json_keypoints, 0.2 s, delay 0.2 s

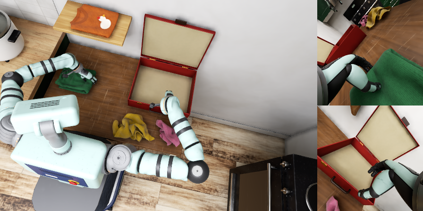R 426 -354 1043, -1 0 -100, 100 0 -1, 52, tips 12 7 105, 18 72 105, 3 72 105. L 526 138 820, 0 0 -100, 0 100 0, 43, tips 13 -11 104, 18 -67 105, 3 -67 105. Base. Camera -40 -299 2036, 40 -2 -92, 23 -97 12
{"right": {"points": [426.6, -353.7, 1162.9, 389.3, -353.8, 1043.3, 461.7, -353.9, 1042.6], "thumb": [12.5, 6.9, 104.6], "index": [18.0, 72.1, 105.3], "middle": [3.0, 71.8, 105.4]}, "left": {"points": [526.0, 138.6, 940.0, 525.9, 169.9, 820.0, 525.9, 106.7, 820.1], "thumb": [12.6, -11.3, 104.2], "index": [18.0, -67.0, 105.0], "middle": [3.3, -67.2, 105.0]}, "base": [0.0, 0.0, 0.000]}

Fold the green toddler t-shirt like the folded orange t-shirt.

{"right": {"points": [426.6, -353.9, 1162.9, 389.2, -354.0, 1043.3, 461.9, -354.0, 1042.6], "thumb": [12.6, 7.5, 104.5], "index": [18.0, 72.3, 105.3], "middle": [3.0, 72.0, 105.5]}, "left": {"points": [526.0, 138.4, 935.5, 526.0, 169.6, 815.4, 525.9, 106.5, 815.6], "thumb": [12.6, -11.1, 105.1], "index": [18.0, -67.2, 105.0], "middle": [3.4, -66.5, 105.0]}, "base": [-0.1, 0.0, 0.000]}
